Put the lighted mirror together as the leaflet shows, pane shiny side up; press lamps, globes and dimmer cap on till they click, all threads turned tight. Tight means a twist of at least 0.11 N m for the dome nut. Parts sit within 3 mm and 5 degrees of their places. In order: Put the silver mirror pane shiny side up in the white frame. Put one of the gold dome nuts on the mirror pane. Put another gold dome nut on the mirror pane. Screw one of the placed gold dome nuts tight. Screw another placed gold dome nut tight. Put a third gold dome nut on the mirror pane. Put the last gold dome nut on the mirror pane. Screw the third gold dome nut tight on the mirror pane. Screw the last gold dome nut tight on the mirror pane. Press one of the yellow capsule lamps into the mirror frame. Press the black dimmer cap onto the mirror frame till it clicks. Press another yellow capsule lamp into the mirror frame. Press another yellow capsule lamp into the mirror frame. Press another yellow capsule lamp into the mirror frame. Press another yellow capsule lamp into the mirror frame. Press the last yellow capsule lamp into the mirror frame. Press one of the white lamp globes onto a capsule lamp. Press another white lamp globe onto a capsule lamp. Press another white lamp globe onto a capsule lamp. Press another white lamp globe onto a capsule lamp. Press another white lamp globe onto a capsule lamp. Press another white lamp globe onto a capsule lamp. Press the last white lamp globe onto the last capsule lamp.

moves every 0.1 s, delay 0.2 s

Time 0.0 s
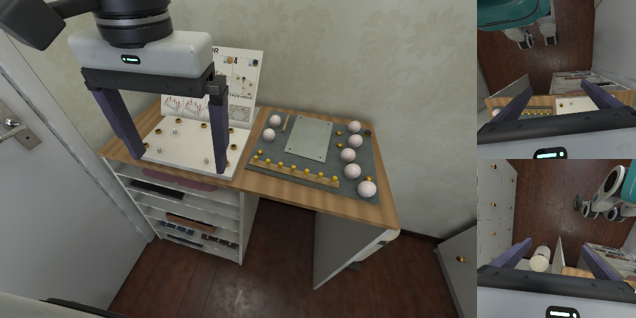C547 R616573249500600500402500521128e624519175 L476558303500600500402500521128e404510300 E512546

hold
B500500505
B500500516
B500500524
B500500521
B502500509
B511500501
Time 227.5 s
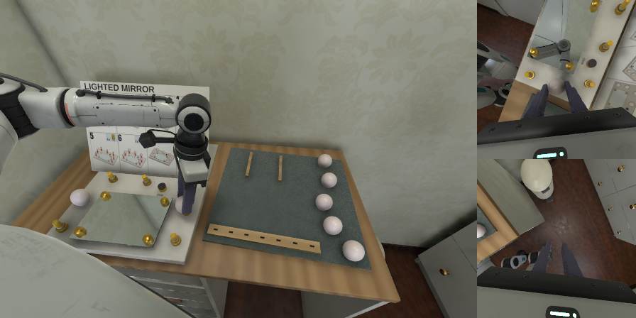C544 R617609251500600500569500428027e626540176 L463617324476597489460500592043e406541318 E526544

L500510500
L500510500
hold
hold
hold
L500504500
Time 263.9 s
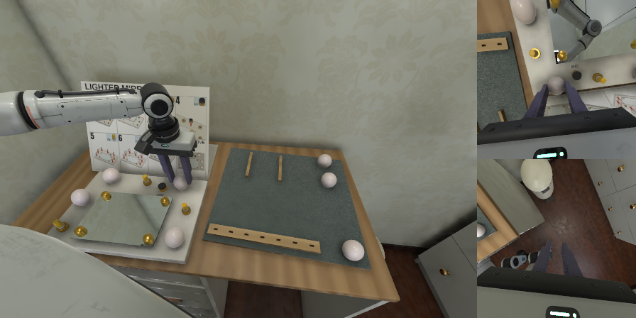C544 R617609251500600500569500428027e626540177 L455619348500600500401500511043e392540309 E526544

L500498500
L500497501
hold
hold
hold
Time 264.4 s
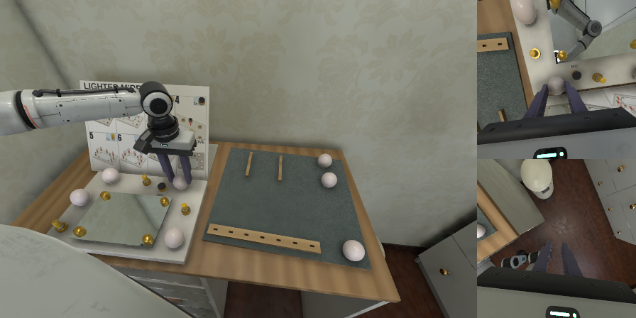C544 R617608251500600500569500428027e626539176 L455618347500600500401500511043e392540308 E526544

L500490500
L500480500
L498473500
L495471500
L485478502
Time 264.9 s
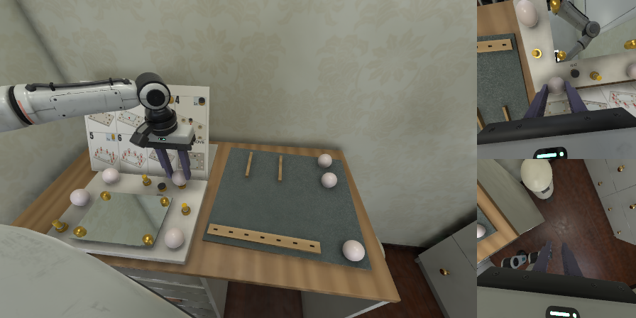C544 R617608251500600500569500428027e626539176 L455611347500600500401500511043e391538308 E526544

L473489503
L463497504
L458500505
L457501505
L461502504
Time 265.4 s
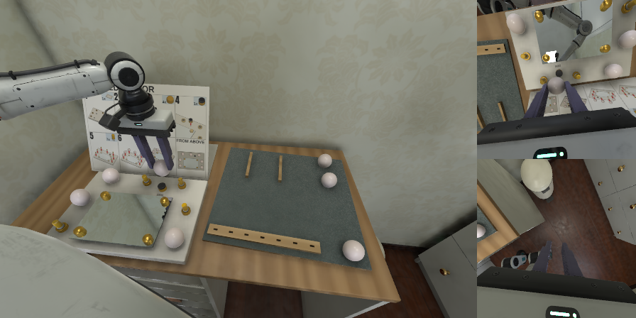C544 R617608251500600500569500428027e626539176 L439605349500600500401500511043e383537299 E526544

L473507503
L486511502
L494508501
hold
hold
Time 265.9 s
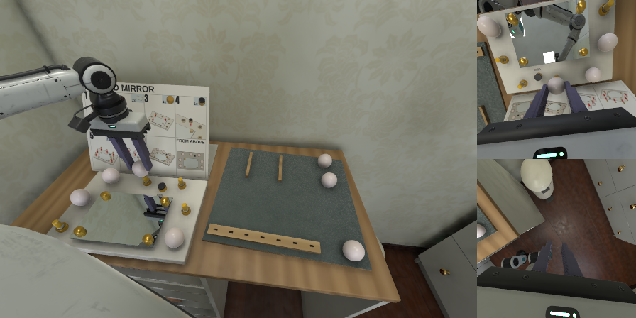C544 R617608251500600500569500428027e626539176 L426608351500600500401500511043e378538293 E526544

hold
hold
L501507499
L501514499
L500518500
L500519500500499500500
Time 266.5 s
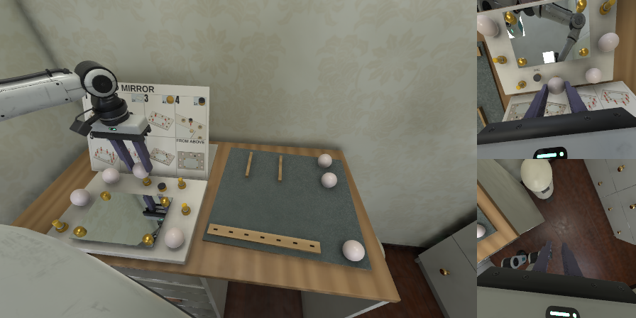C544 R617608251500600500569500428027e626539176 L427611350500600500401500511043e379538293 E526544

L500519500
L500516500
L500513500
L500510500
L500511500
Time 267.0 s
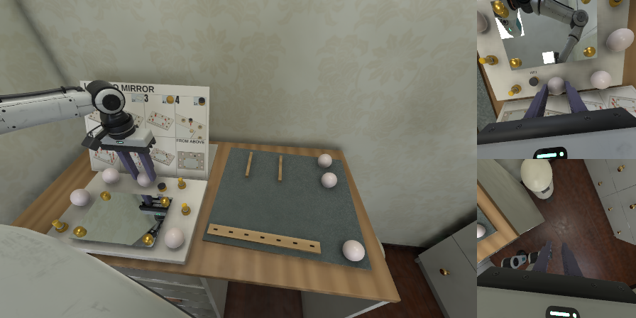C544 R617608251500600500569500428027e626540176 L426619350500600500401500511043e379539294 E526544

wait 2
L500508500
L500504500
L500501500
L500498500
hold
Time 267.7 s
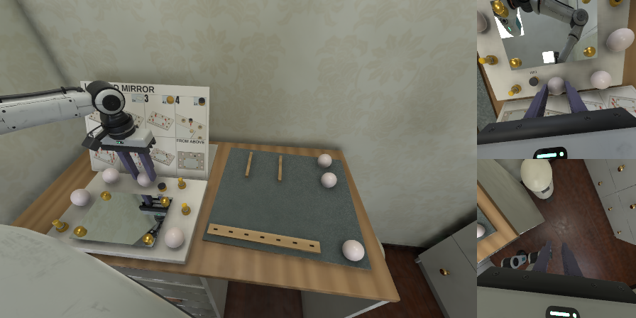C544 R617609251500600500569500428027e626540176 L426619351500600500401500511043e379539294 E526544

L500498500
hold
hold
L500489500
L500477500
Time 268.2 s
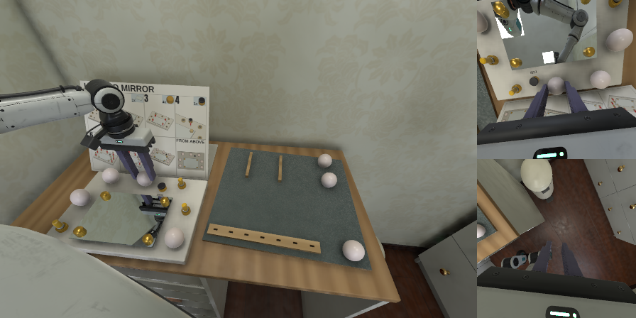C544 R617608251500600500569500428027e626539176 L426618350500600500401500511043e379539294 E526544

L498470498
L494470494
L484480485
L473492476
Re500499500 L466498470e481503460
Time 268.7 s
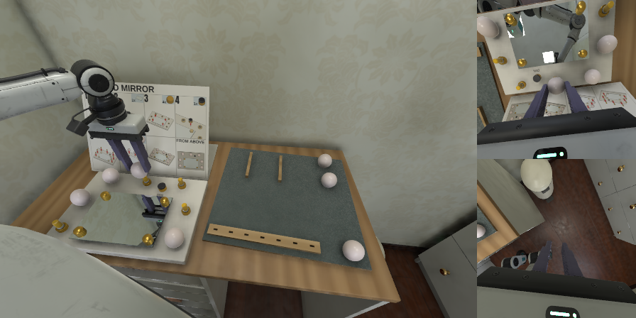C544 R617608251500600500569500428027e626539176 L424605348500600500401500511043e376537288 E526544

L463500467e482504456
L463501466e485504454
L462500466e489502452
L462500466e493503453
L462500467e496504454
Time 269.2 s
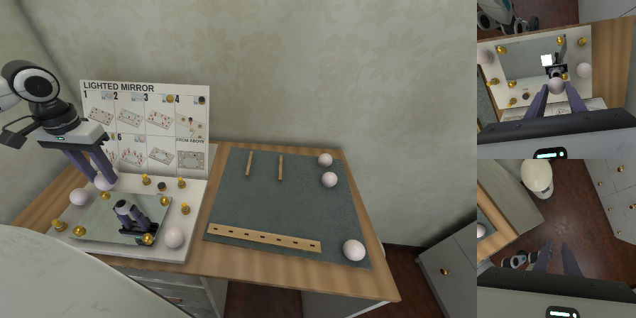C544 R617608251500600500569500428027e626538176 L405604331500600500401500511043e367537263 E526544

L463501468
L466502470
L476507479
L487511489
L494509495
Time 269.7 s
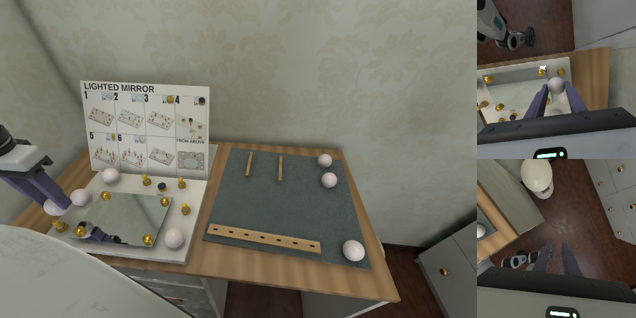C544 R617608251500600500569500428027e626539176 L385605314500600500401500511043e366539240 E526544

hold
hold
hold
hold
L501506500
L501512500
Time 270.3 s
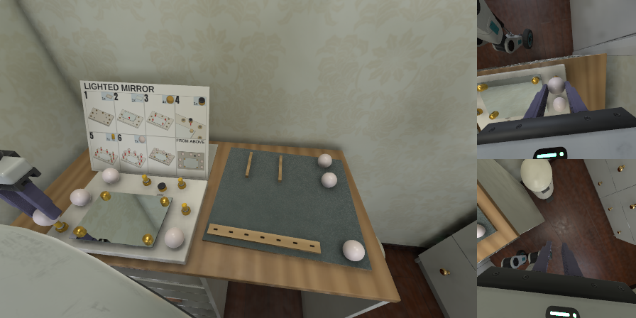C544 R617608251500600500569500428027e626539176 L383608312500600500401500511043e366539239 E526544

L500516500e500503500
L499518500e500504500
L500517500e500502500
L500516500e500502501
L500513500
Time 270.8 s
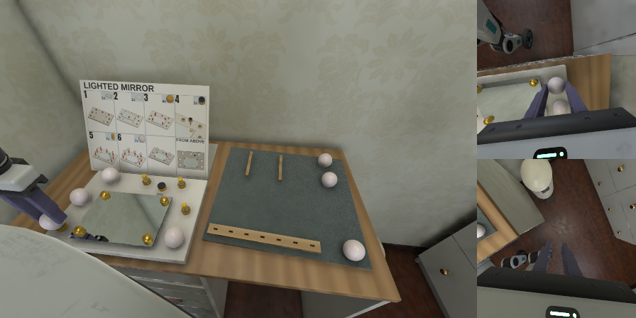C544 R617608251500600500569500428027e626538176 L383615312500600500401500511043e366540239 E526544

L500509500
L500508500
hold
hold
L500503500
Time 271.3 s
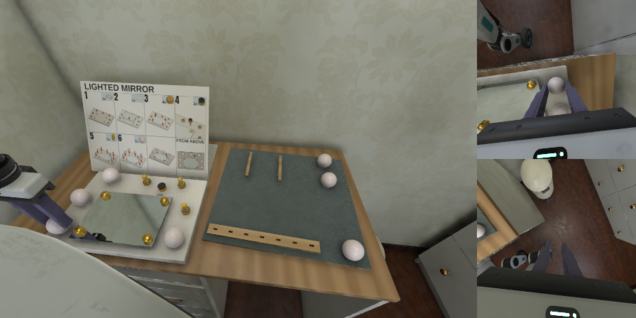C544 R617609251500600500569500428027e626539177 L383619312500600500401500511043e366540240 E526544

L500498500
L500497500
hold
hold
L500497500500500500515
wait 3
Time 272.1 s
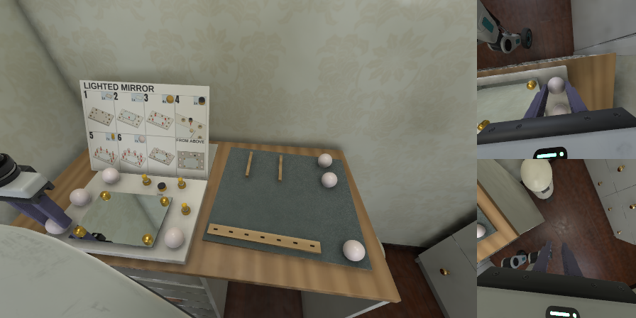C544 R617608251500600500569500428027e627538176 L383619312500600500401500511043e366540239 E526544

hold
hold
hold
hold
L500488500
L502476500
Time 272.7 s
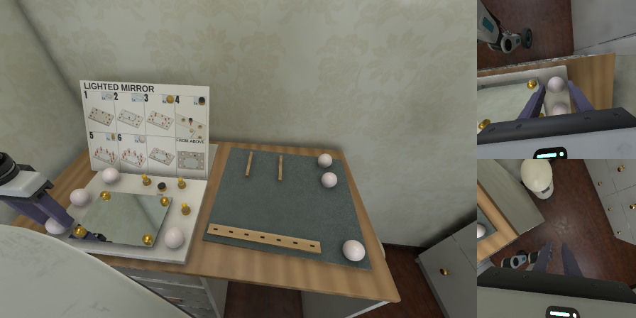C544 R617608251500600500569500428027e626539176 L383618312500600500401500511058e366540239 E526544

L512472499e500500501
L524475498499499500500e499501506
L538485497499496500500e499500514
Re499503499 L549496496498494500500e499500519
L554500496498493499500e498498528
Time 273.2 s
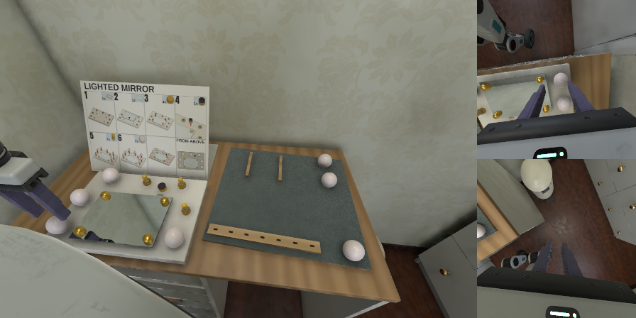C544 R617608251500600500569500428027e627538176 L391606311500600500400500509058e366540242 E526544

L554501496498494499500e499499533
L554501496499494499500e502499539
L554501496499494499500e504498544
L554501496499494499500e508498549
L554501496499494498500
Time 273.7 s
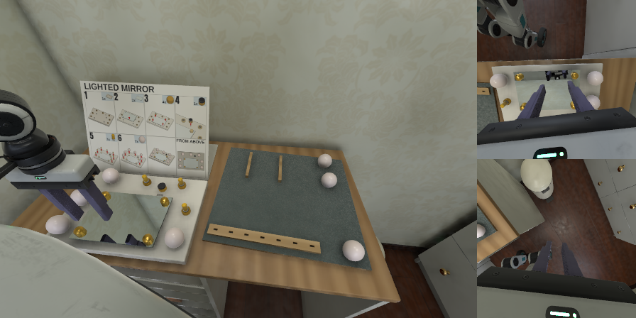C544 R617608251500600500569500428027e626539176 L417606309500600497400500498058e366539257 E526544

L555501495498494498500
L555501495498494499500
L554501496499494499500
L554500496499494499500
L554500496499494498500e544496551
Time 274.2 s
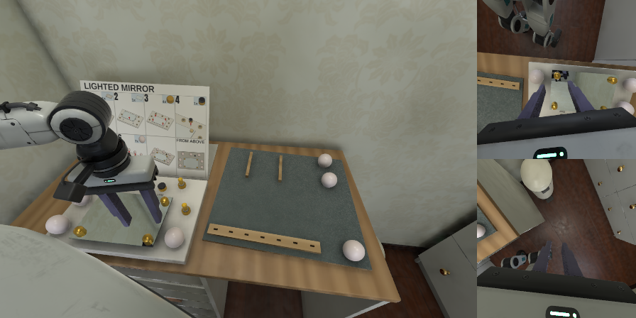C544 R617608251500600500569500428027e627539176 L448606307501600495401500487058e375537288 E526544

Re501497500 L554501496499494498500e548495545
L554501496499494499500e551497540
L554501496499495499500e552498534
L554500496499495498500
L554500496499494498500
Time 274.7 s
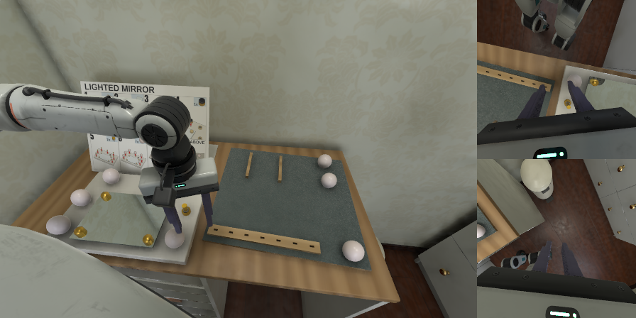C544 R617609251500600500569500428027e626539176 L480607304502600493403500475058e408536319 E526544

L555501496499494499500
L555501497499494499500
L554501497499494499500
L553500496499494498500e551500502
L554500496499494498500e548498499
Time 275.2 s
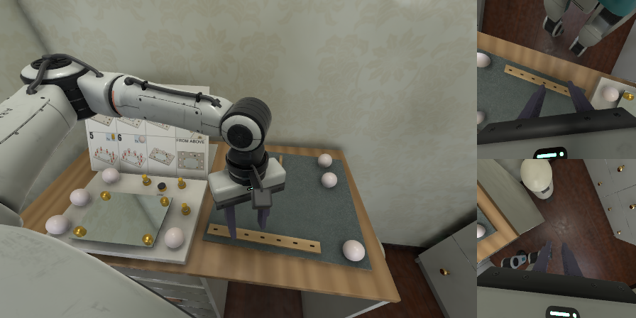C544 R617608251500600500569500428027e626539176 L511607302503600491407500464058e439537328 E526544

L554501497499495499500
L554501498499495499500
L554501498499494498500
L554501497500494498500
L554501497500494499500
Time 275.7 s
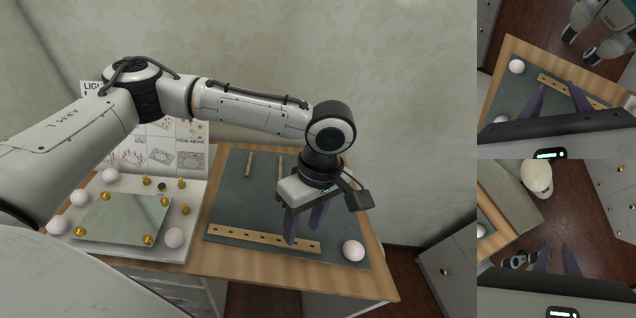C544 R617608251500600500569500428027e626539176 L540608299505599489411499454058e467538324 E526544

L551504498500494499500
L544509499500494498500
L529516500e523507485
L515520501e510507492
L505514503
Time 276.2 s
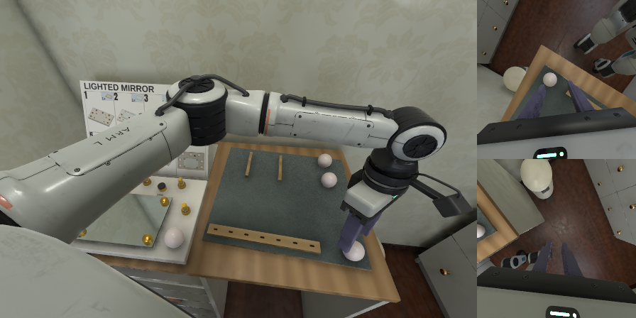C544 R617608251500600500569500428027e626539176 L567611297507599488417499445058e489541313 E526544

L501505502500500499500
hold
hold
hold
L500508501
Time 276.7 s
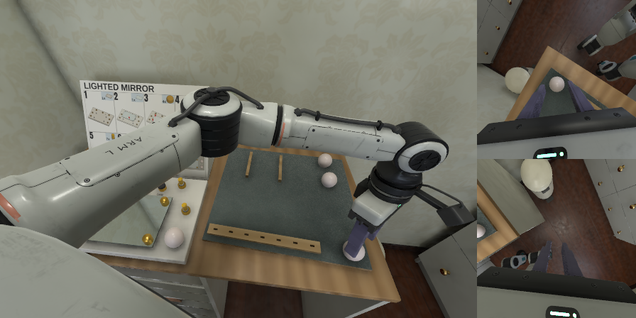C544 R617608251500600500569500428027e626539176 L569615297508599488417500445058e490542312 E526544

L500516501
L500518501
L500515500
L500509500
hold
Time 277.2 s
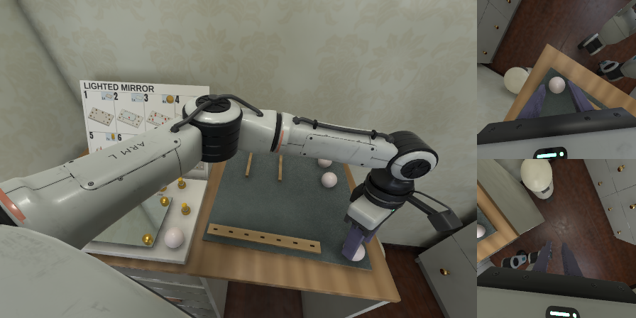C544 R617608251500600500569500428027e626539176 L569621297508599488417500445058e490545312 E526544

hold
L500500500500500500460
L500500500500500500460
L500500500500500500460
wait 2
L500500500500500500460
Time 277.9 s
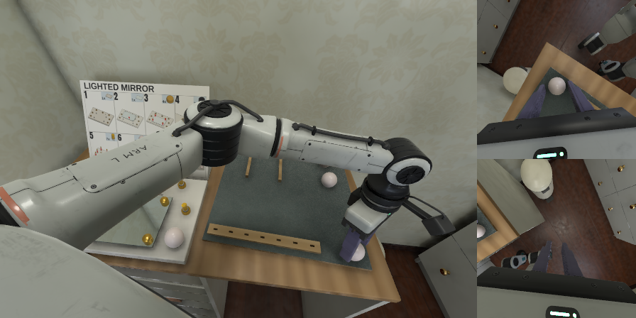C544 R617608251500600500569500428027e626539176 L569623297508599488417500445044e490547311 E526544

L500500500500500500490
L500500500500500500490
L500500500500500500490
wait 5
L500489500
L500476500
L498463501
L495457501e496475505
L483464504
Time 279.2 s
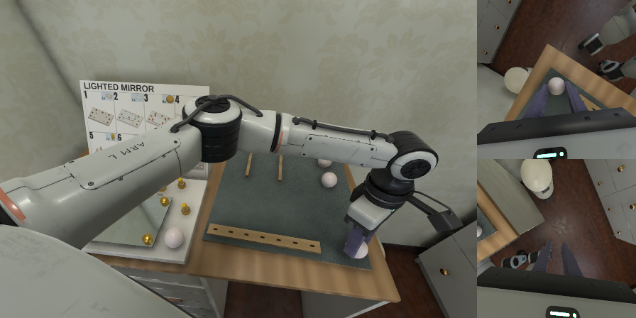C544 R617608251500600500569500428027e626539176 L569618297508599488417500445044e489544312 E526544

L470477508
L460489510
L453495512
L450499512e454496518
L449500512
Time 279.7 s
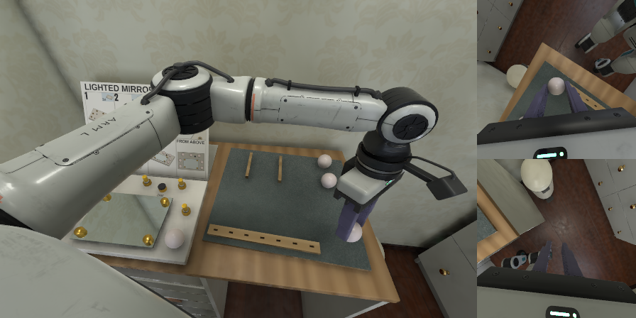C544 R617609251500600500569500428027e626539176 L555603301509599489417501445044e472536322 E526544

L449499513
L449499513
L449500512
L450499512
L450499513
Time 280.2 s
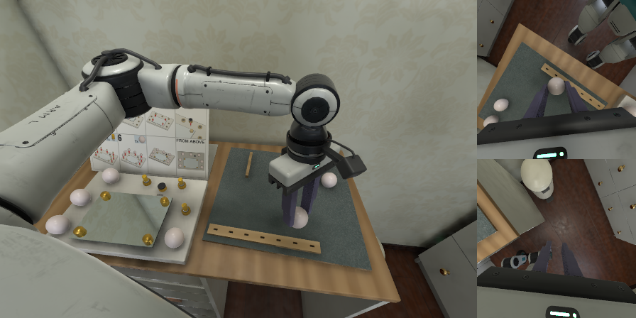C544 R617608251500600500569500428027e626539176 L527601308509599489417501445044e444535328 E526544

L449499513e450499493
Re500501500 L449499512e451497489
L450500512
L450499512
L450498513
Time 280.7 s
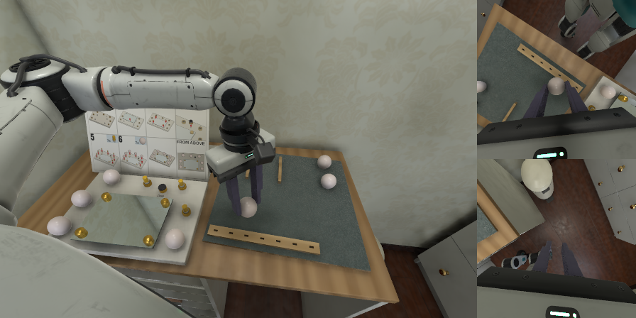C544 R617609251500600500569500428027e627540176 L499601315509599488417501445044e415536322 E526544

L450499513
L451500513
L456505511
L463511509
L476517506
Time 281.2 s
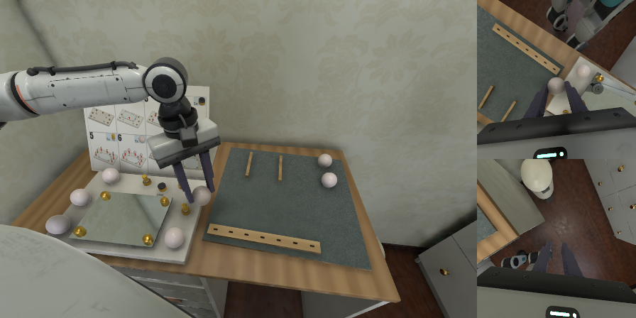C544 R617608251500600500569500428027e626539176 L472600322509599488417501445044e392537308 E526544

L489520503
L496514501
hold
hold
hold
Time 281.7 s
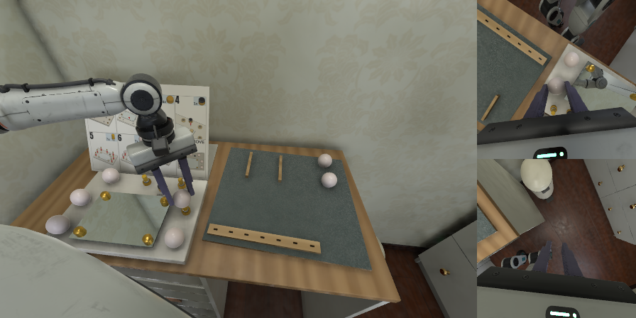C544 R617608251500600500569500428027e626539176 L462608324508599488417500445044e387539304 E526544

hold
L500506501
L500513502
L500517502
L500519501501500501500
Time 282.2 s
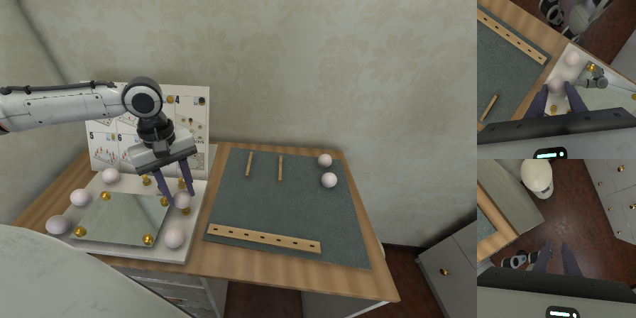C544 R617608251500600500569500428027e626539176 L463611324508599488416500445044e388539304 E526544

L500518500e501500502
L500516500
L500513501
L500510501
L500509502
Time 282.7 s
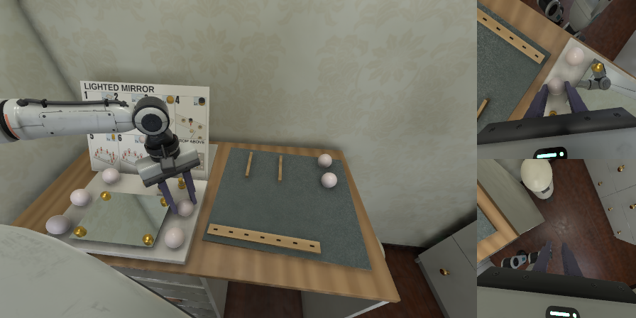C544 R617609251500600500569500428027e626539177 L462619325507599488416499445044e389540306 E526544

hold
hold
L500503502
L500498501
L500497501
hold
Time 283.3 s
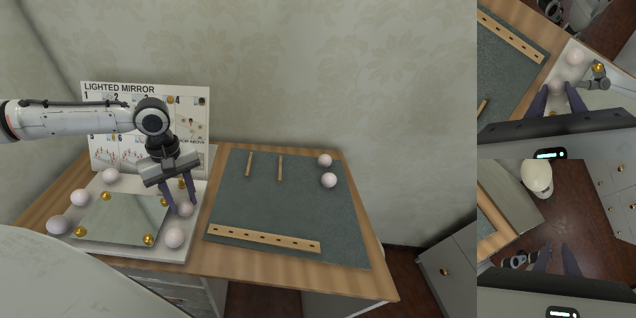C544 R617609251500600500569500428027e626539176 L462619324507599488416499445044e389540305 E526544

hold
hold
L500497502500500499514
hold
hold
hold
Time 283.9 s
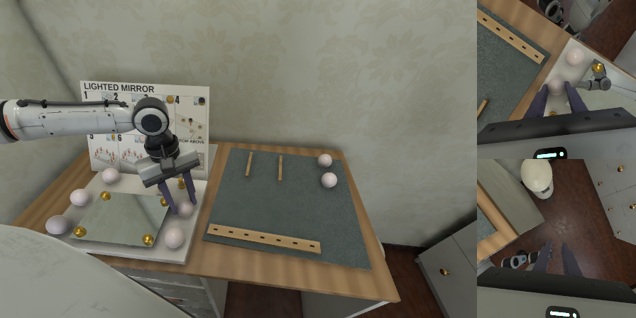C544 R617608251500600500569500428027e626539176 L462619324507599488416499445044e388540305 E526544

hold
hold
hold
hold
L500489499
L502478500
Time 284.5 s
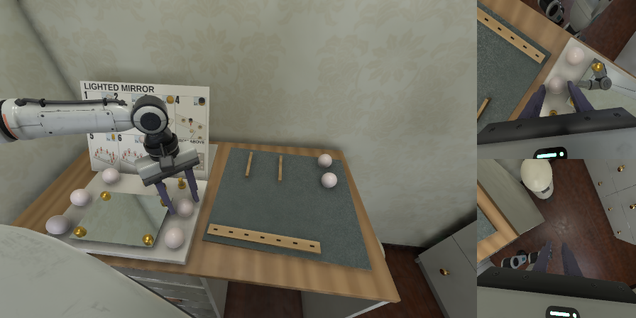C544 R617609251500600500569500428027e626539176 L462618325508599488416500445058e388540305 E526544

L509472502
L518473504500499500500
L527483506499493499500
L535493508498487498500
L543499511498486497500
